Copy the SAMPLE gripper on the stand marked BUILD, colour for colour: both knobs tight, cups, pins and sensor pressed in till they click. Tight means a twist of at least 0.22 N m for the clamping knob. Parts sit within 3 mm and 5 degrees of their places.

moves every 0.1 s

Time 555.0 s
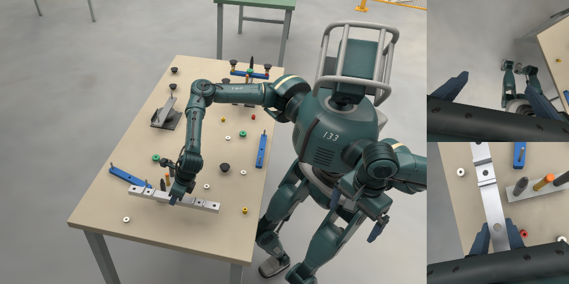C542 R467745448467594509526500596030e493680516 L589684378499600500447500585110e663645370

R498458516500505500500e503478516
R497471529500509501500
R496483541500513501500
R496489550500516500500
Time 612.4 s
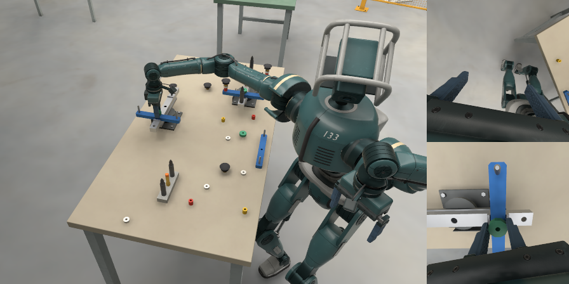C542 R441741563501600500486500401032e514687577 L589684379499600500447500585110e663644370

R500499499500554501500
R499499499500554501500
R499499499500553501500
R500499499500553501500
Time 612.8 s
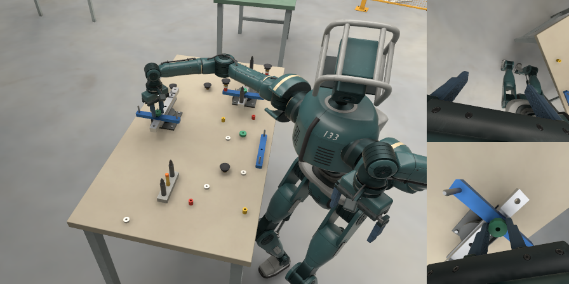C542 R441741563500600500427500432032e514687577 L589684379499600500447500585110e663644370

R500499499500554501500e501497501 Le500500500
R500499499500554501500
R500499499500554501500
R500499499500553501500
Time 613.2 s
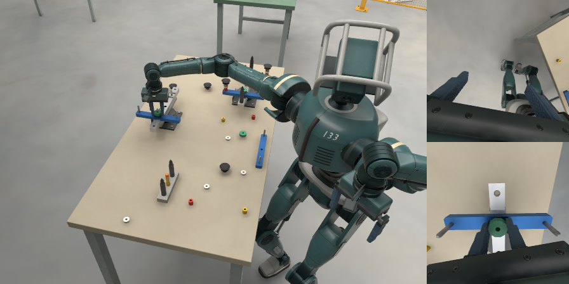C542 R441741563501600500400501504032e514687577 L589684379499600500447500585110e663644370

R500499499500553501500
R500499499500554502500
R500499499500554502500
R500499499500542501500
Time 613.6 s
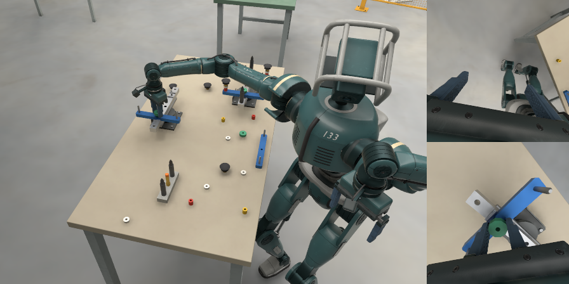C542 R441741563500600500440501580032e515687577 L589684379499600500447500585110e663644370

R500499499501521501500
hold
hold
R500499499500499500514
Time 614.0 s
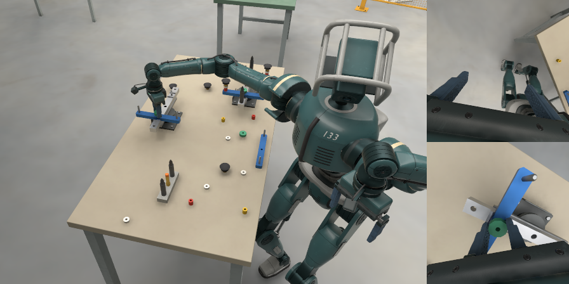C542 R441741563500600500456500590032e515687577 L589684379499600500447500585110e663644370

hold
hold
R500500501501500501500
R500500501501497500500
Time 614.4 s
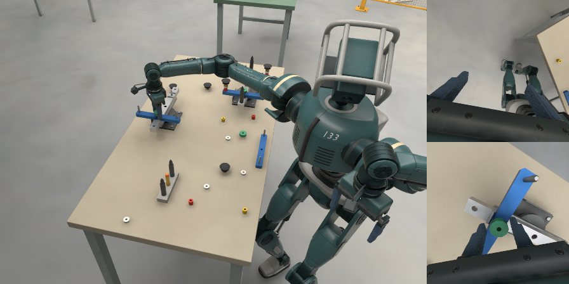C542 R441741562500600500455500589046e515687577 L589684378499600500447500585110e663644370

R500500500500478500500
R500500500500457500500e500497500
R500500501501446500500
R500500500501444500500
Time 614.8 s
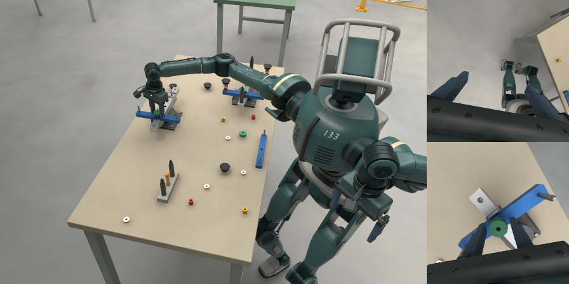C542 R441741562500600500417500556046e515687577 L589684379499600500447500585110e663643370

R500500500500444499500
R500500500500444499500
R500500500500444500500
R500500500500444500500
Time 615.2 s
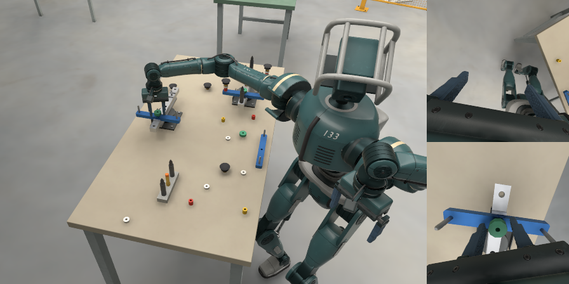C542 R441741562500600500403500477046e515687577 L589684379499600500447500585110e663643370

R500500500501445500500
R500500500501445500500
R500500500500444499500e500497499 Le500500501
R500500500500444499500
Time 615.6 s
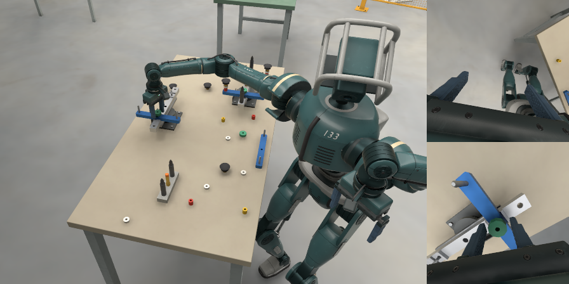C542 R441741562500600500450500414046e515687577 L589684379499600500447500585110e663643370

R499499500500445500500
R500500500501444500500
R500500500501444500500
R500500500501444499500
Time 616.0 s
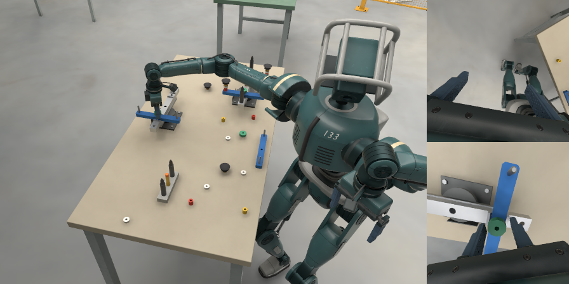C542 R441741562499600500519500402046e515687577 L589684379499600500447500585110e663643370

R500500500500445499500
R500500500500445500500
R500501501500444500500
R500500500501444500500
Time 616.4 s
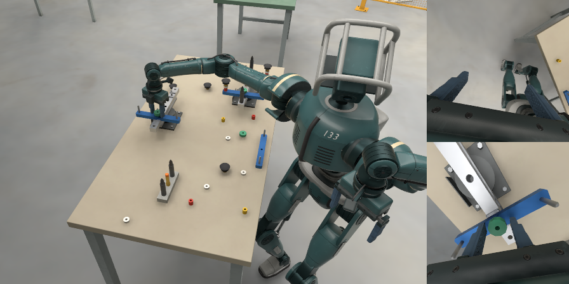C542 R441741563500600500589500455046e515688577 L589684379499600500447500585110e663643370

R500500499501445500500e500497500 Le500500501
R500500500501444500500
R500499501500444500500
R500500500500445499500
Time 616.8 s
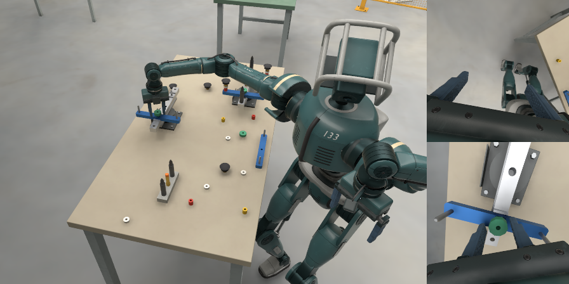C542 R441741562499600500594501534046e515687577 L589684379499600500447500585110e663643371

R500500500500444499500
R500500500501444500500
R500500500501444500500
R500500500500448500500
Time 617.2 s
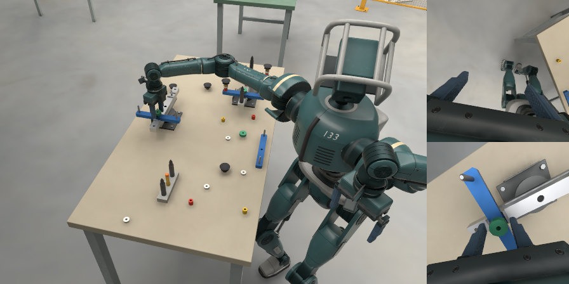C542 R441741562500600500540500592046e515687577 L589684379499600500447500585110e663643371

R500500500500467500500
R500500500500488500500
R500500500
hold
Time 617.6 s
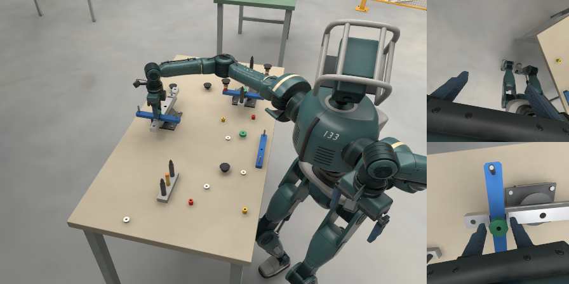C542 R441741562500600500511500599046e515688577 L589684379499600500447500585110e663643371

R500500500500500500460
R500500500500500500460
R500500500500500500460
R500500500500500500464
